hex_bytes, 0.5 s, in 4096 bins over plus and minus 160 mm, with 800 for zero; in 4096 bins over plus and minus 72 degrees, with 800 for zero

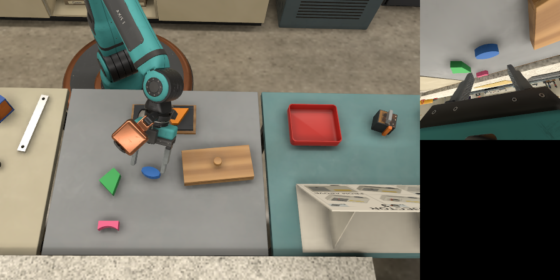R -134 983 402, -19 69 -69, 96 0 -27, 74. Camera 1050, 3 90 44, 100 -3 0

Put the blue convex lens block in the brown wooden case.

8B98088C980080080052D
